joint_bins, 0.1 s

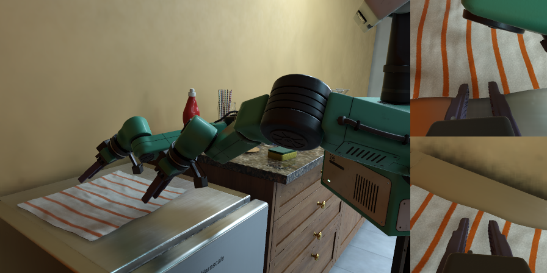R joints 74 41 -81 60 40 -51 60, 724 -386 45, 68 -30 -67, -40 -92 0, 26. L joints 108 -12 -119 79 79 -40 66, 529 -225 49, 46 -38 -80, -63 -78 0, 26. Torso joints 686. Camera 498 581 387, -12 -97 -22, -99 12 4

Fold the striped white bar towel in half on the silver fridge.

127 123 127 118 129 133 126 83 121 127 129 124 123 127 127 84 128
